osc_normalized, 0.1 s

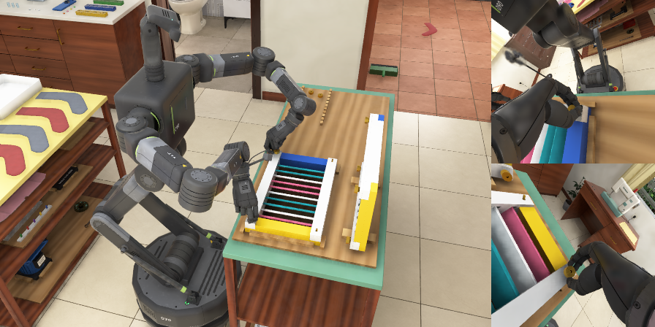R 383 -188 76, 0 0 -100, 50 -87 0, 19, tips 10 30 124, 23 66 125, 6 63 125, -10 43 56, -22 42 51. L 380 200 74, -1 0 -100, 85 53 -1, 2, tips 24 -41 121, 23 -53 122, 5 -63 125, -10 -42 56, -22 -41 51. Base. Camera 698 -1221 1171, -23 74 -63, 96 28 -3

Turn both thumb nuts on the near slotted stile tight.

[0.000, 0.000, 0.000, 0.000, 0.000, 0.000, 0.54, -0.003, -0.011, 0.000, 0.001, 0.007, 0.000, 0.001, 0.010, 0.001, 0.000, 0.000, 0.000, 0.000, 0.000, 0.000, -0.002, -0.003, 0.000, 0.000, 0.001, -0.028, 0.99, 0.011, -0.003, -0.001, 0.000, 0.000, 0.000, 0.000, 0.000, 0.000, 0.000, 0.000, 0.000, 0.000, 0.000, 0.000, 0.000, 0.000, 0.000]
